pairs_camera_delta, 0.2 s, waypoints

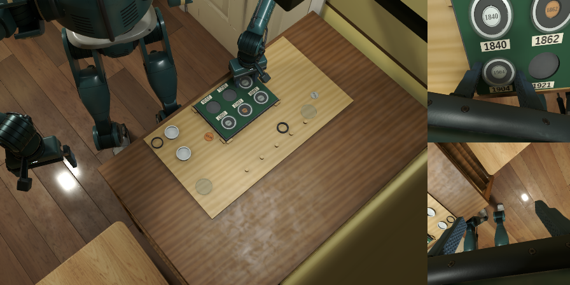R -402 63 1108, -1 40 92, -96 25 -12, 110. L 106 -203 1504, 0 40 92, -93 33 -14, 53. Base. Camera 2141, 1 -40 -92

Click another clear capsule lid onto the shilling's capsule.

R: position x=+1 y=+0 z=-1 | L: position x=+0 y=+0 z=+1 rotation rx=-0.3 ry=+0.2 rz=-0.1 grip=+12 | base forward=+0 left=+0 turn_left=+0.0
